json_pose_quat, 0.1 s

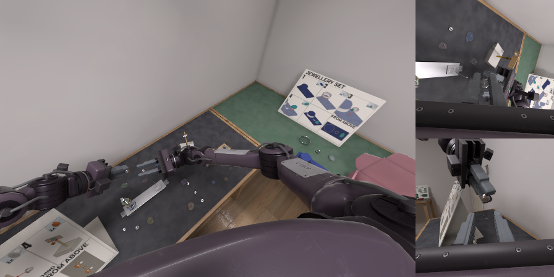R 459 168 1042, -17 98 12, 99 17 0, 30. L 456 221 1078, 50 -53 -69, 38 -58 72, 14. Base. Head -15 52. Camera 128 -17 1603, 59 -16 -79, -26 -97 0
{"right": {"position": [0.459, 0.168, 1.042], "rotation": [0.572, -0.427, -0.506, -0.484], "gripper": 0.030}, "left": {"position": [0.456, 0.221, 1.078], "rotation": [0.359, 0.872, 0.288, 0.166], "gripper": 0.014}, "base": [0.000, 0.000, 0.000], "head": [-0.261, 0.908]}

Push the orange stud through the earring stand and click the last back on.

{"left": {"position": [0.454, 0.214, 1.081], "rotation": [0.371, 0.871, 0.276, 0.166], "gripper": 0.000}}
